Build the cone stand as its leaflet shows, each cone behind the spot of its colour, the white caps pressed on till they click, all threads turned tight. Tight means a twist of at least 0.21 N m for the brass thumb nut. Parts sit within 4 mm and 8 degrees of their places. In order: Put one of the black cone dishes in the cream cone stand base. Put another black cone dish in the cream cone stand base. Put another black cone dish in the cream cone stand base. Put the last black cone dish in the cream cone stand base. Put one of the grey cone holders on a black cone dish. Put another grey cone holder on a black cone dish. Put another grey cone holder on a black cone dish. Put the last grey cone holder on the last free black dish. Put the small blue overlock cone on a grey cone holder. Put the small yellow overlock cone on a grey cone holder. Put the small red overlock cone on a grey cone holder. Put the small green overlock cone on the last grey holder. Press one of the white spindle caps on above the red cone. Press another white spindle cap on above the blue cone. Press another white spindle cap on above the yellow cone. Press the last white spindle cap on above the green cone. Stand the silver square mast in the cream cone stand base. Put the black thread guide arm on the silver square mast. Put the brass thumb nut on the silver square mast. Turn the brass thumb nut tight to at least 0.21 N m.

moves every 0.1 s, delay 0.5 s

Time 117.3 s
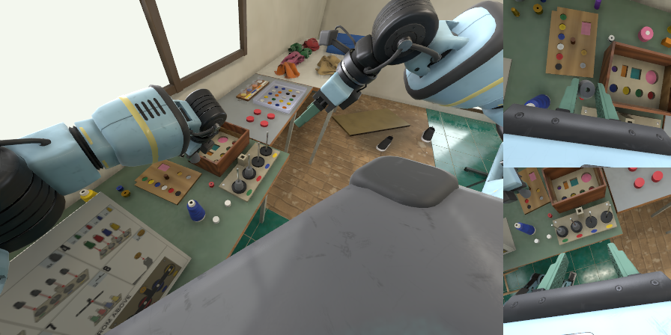C550 R534562345460587529558499582067e625541305 L452599345457587525550500587028e429539270 E470550

L500500500 B498472499
B498469500
B498466500
B498464500
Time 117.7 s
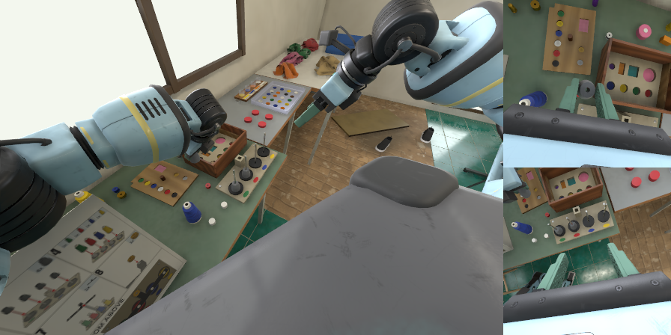C550 R534562345460587529558499582067e625541305 L452599345457587525549500587028e430539270 E470550

B497464500
B497464499
B497464499
B498464500
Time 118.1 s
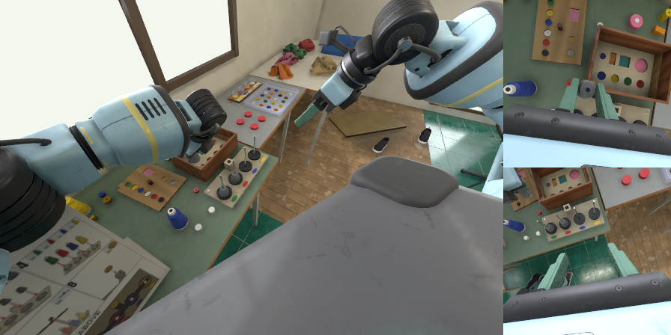C550 R534562345460587529558499582067e625541305 L452599345457587525549500587028e429539270 E470550

B498466500
B498469500
B498472499
B498474499
